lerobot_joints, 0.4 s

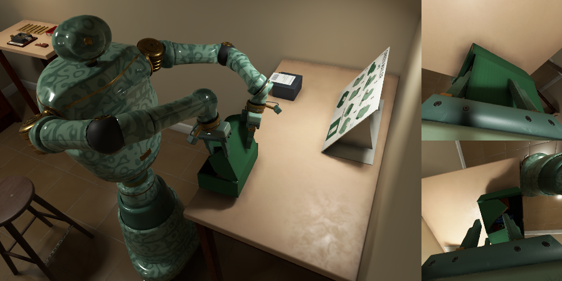R joints 115 0 -109 84 -99 84 -43, 456 67 221, 13 4 -99, -98 -16 -13, 47. L joints 67 55 -66 97 124 -96 95, 468 237 130, -5 -40 -92, 48 -81 33, 82. Torso joints 383. Base. Camera 911 -503 983, -47 55 -69, 83 55 -12
{"right_j1.pos": 114.6, "right_j2.pos": -0.5, "right_j3.pos": -108.5, "right_j4.pos": 84.3, "right_j5.pos": -99.0, "right_j6.pos": 83.9, "right_j7.pos": -43.1, "right_grip.pos": 43, "left_j1.pos": 67.2, "left_j2.pos": 54.5, "left_j3.pos": -65.8, "left_j4.pos": 97.4, "left_j5.pos": 123.8, "left_j6.pos": -96.2, "left_j7.pos": 95.0, "left_grip.pos": 75, "t1.pos": 382.5, "forward.pos": 0.0, "left.pos": 0.0, "turn_left.pos": 0.0}

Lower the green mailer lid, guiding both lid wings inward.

{"right_j1.pos": 114.1, "right_j2.pos": -4.8, "right_j3.pos": -109.4, "right_j4.pos": 78.3, "right_j5.pos": -96.4, "right_j6.pos": 87.7, "right_j7.pos": -47.9, "right_grip.pos": 42, "left_j1.pos": 67.4, "left_j2.pos": 54.9, "left_j3.pos": -65.9, "left_j4.pos": 96.8, "left_j5.pos": 124.4, "left_j6.pos": -96.7, "left_j7.pos": 94.0, "left_grip.pos": 73, "t1.pos": 382.2, "forward.pos": 0.0, "left.pos": 0.1, "turn_left.pos": 0.0}
